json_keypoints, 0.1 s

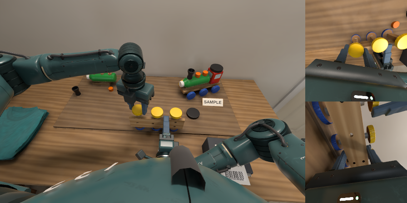R 403 16 61, 99 11 1, -1 0 100, 59. L 410 123 126, 1 -1 -100, -26 -96 0, 44. Base. Head 10 49. Camera 106 14 528, 65 12 -75, 18 -98 0
{"right": {"points": [283.9, 2.4, 60.4, 403.3, 16.3, 21.7, 402.8, 15.9, 100.8]}, "left": {"points": [408.8, 123.6, 245.8, 401.9, 92.0, 125.9, 418.6, 153.5, 125.7]}, "base": [0.0, 0.0, 0.000], "head": [0.178, 0.850]}

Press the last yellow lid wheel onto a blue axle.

{"right": {"points": [283.8, 2.4, 60.5, 403.3, 16.4, 26.7, 402.8, 16.0, 96.1]}, "left": {"points": [408.6, 123.5, 239.3, 403.0, 96.5, 119.5, 417.2, 148.8, 119.2]}, "head": [0.176, 0.851]}
